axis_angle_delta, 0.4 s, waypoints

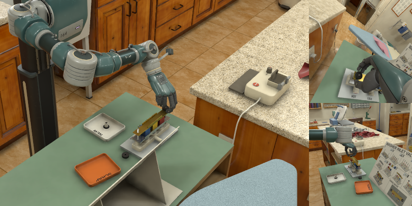R 539 72 962, 3 1 -100, 97 -25 3, 29, tips 15 25 124, 24 68 125, 7 69 125, -10 41 66, -22 39 60. Base. Camera 1312 -1154 2045, -45 67 -59, 81 59 5

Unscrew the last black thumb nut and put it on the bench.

position: 0.2 0.1 -0.2; rotation: -0.01 0.01 -1.00 57.0; gripper: 2.3; thumb: 0.0 0.4 0.1; index: 0.0 -0.5 0.0; middle: 0.0 -0.5 0.0; ring: 0.0 0.0 0.0; little: 0.0 0.0 0.0
base: 0.0 0.0 0.0
